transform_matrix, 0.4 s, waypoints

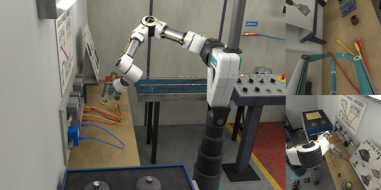R 617 -197 964, 58 -41 -71, -57 42 -71, 17, tips 0 -18 199, 11 7 200, -11 7 199. Base. Camera 427 1265 1656, -2 -91 -41, -100 0 4
matrix: -0.586 -0.569 0.577 0.617 -0.810 0.416 -0.413 -0.197 -0.005 -0.709 -0.705 0.964; gripper: 0.017; thumb: 0.000 -0.018 0.199; index: 0.011 0.007 0.200; middle: -0.011 0.007 0.199
base: 0.000 0.000 0.000

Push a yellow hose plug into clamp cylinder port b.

matrix: -0.663 -0.521 0.538 0.622 -0.749 0.466 -0.471 -0.253 -0.006 -0.715 -0.699 0.918; gripper: 0.016; thumb: 0.000 -0.017 0.199; index: 0.012 0.007 0.200
base: -0.001 0.000 0.000
